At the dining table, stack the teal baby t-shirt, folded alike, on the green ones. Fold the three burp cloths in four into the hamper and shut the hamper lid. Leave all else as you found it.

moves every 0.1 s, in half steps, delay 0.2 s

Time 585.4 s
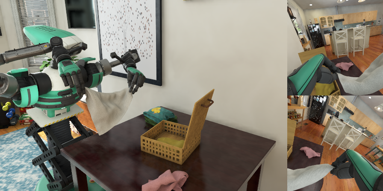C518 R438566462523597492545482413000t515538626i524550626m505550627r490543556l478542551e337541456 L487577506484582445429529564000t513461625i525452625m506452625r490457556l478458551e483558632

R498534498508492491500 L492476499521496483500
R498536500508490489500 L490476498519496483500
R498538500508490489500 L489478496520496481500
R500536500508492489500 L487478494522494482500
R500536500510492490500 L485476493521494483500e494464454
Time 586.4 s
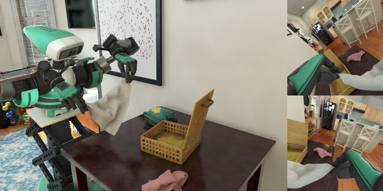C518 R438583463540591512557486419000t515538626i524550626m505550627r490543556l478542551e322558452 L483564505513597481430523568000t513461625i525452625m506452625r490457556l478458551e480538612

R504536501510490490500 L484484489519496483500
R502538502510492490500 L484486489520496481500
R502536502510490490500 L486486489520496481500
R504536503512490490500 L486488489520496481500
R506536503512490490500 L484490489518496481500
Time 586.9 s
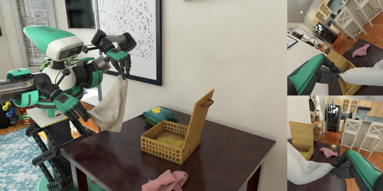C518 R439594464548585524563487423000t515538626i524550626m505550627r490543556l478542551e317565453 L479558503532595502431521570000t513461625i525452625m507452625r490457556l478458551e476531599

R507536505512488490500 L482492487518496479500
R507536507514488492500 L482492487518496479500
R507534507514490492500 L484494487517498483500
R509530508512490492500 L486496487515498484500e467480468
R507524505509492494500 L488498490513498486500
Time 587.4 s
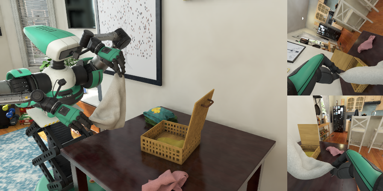C518 R441603466551577539570490429000t515538626i524550626m505550627r490543556l478542551e314570453 L475554500548586520433521571000t513461625i525452625m507453625r490457556l478458551e468524587

R505520505507496495500 L489498494510498490500
L494500497
L498500500500500498500
R500502500500498500500 L500502500
hold
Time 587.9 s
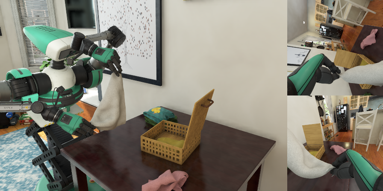C518 R442608467552570548573492432000t515538626i524550626m505550627r490543556l478542551e314572453 L472553498556577529434521572000t513461625i525452625m507453625r490457556l478458551e462521580

R500502500
hold
hold
hold
hold
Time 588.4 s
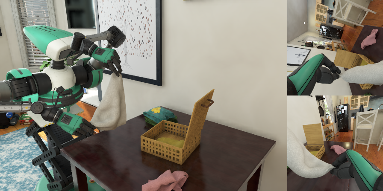C518 R442608467552570548574492433000t515538626i524550626m505550627r490543556l478542551e314572453 L472553498556577529434521572000t513461625i525452625m507453625r490457556l478458551e462521580

hold
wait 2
R498500500t501516494i499497498m501495495r500500501l500500501
R496498497t500497498i501512501m502512499r500499504l500500503
R494498497t499481499i502523500m501522499r500498508l500499505
R495500495t499477499i501525499m500519499r500499505l501498506
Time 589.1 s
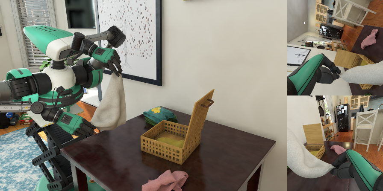C518 R442608467552570548574492433000t515538626i524550626m505550627r490543556l478542551e314572453 L472553498556577529434521572000t513461625i525452625m507453625r490457556l478458551e462521580

R495498495i499517499m500516500l501498505
R495498495t500492500m500508500r500500502
R495500495
R493500493r500500502
R493498493r500500502
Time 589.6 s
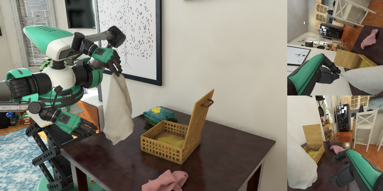C518 R441607466552570548574491433044t515517624i524577626m506575626r490541563l478539559e312572454 L472553498556577529434521572000t513461625i525452625m507453625r490457556l478458551e462521580

R495500495
R495500495r500499501
R493500495
R495502495
R497502495
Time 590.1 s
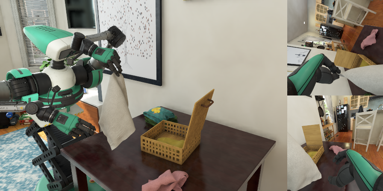C518 R439606464552570548574492433046t515516625i524577626m506577626r490541566l478539559e311573455 L472553498556577529434521572000t513461625i525452625m507453625r490457556l478458551e462521580

R496502497
hold
hold
hold
hold
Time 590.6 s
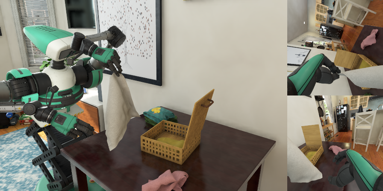C518 R438606463552570548574492433046t515516625i524577626m506577626r490540566l478539559e310573455 L472553498556577529434521572000t513461625i525452625m507453625r490457556l478458551e462521580

hold
hold
hold
hold
R500502500
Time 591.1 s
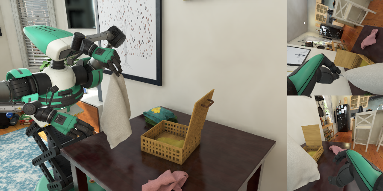C518 R438606463552570548574492433046t515516625i524577626m506577626r490540566l478539559e310573455 L472553498556577529434521572000t513461625i525452625m507453625r490457556l478458551e462521580

hold
hold
hold
hold
hold
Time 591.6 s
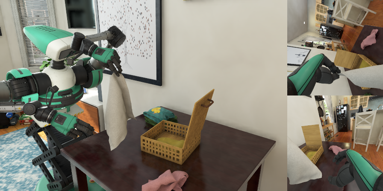C518 R438606463552570548574492433046t515516625i524577626m506577626r490540566l478539559e310573455 L472553498556577529434521572000t513461625i525452625m507453625r490457556l478458551e462521580

hold
hold
hold
hold
hold
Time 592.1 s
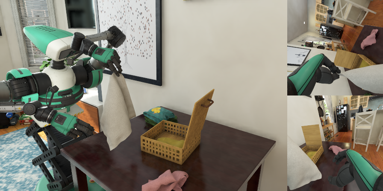C518 R438606463552570548574492433046t515516625i524577626m506577626r490540566l478539559e310573455 L472553498556577529434521572000t513461625i525452625m507453625r490457556l478458551e462521580

hold
hold
hold
hold
hold
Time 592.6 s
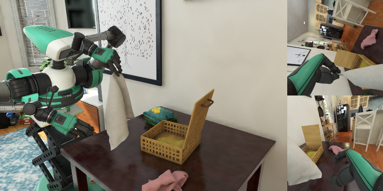C518 R438606463552570548574492433046t515516625i524577626m506577626r490540566l478539559e310573455 L472553498556577529434521572000t513461625i525452625m507453625r490457556l478458551e462521580

hold
hold
hold
hold
hold
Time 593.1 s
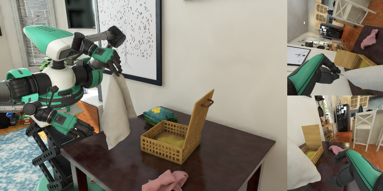C518 R438606463552570548574492433046t515516625i524577626m506577626r490540566l478539559e310573455 L472553498556577529434521572000t513461625i525452625m507453625r490457556l478458551e462521580

hold
hold
hold
hold
hold
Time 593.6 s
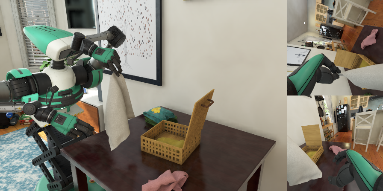C518 R438606463552570548574492433046t515516625i524577626m506577626r490540566l478539559e310573455 L472553498556577529434521572000t513461625i525452625m507453625r490457556l478458551e462521580

hold
hold
hold
hold
hold
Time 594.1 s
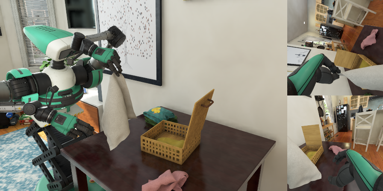C518 R438606463552570548574492433046t515516625i524577626m506577626r490540566l478539559e310573455 L472553498556577529434521572000t513461625i525452625m507453625r490457556l478458551e462521580

hold
hold
hold
hold
hold
